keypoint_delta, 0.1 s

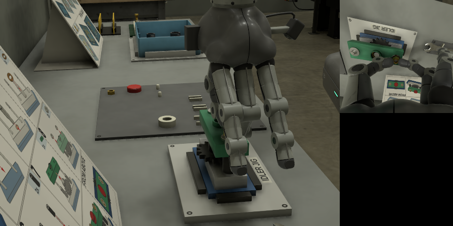R 80 261 626, 0 100 0, 24 0 -97, 10, tips 0 -19 158, 30 110 169, 0 15 160, -30 109 169. Camera 1231, -1 35 94, 100 2 0

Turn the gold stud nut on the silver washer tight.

R499500500512500491489500511t500507497i500492505m500490495r500492505
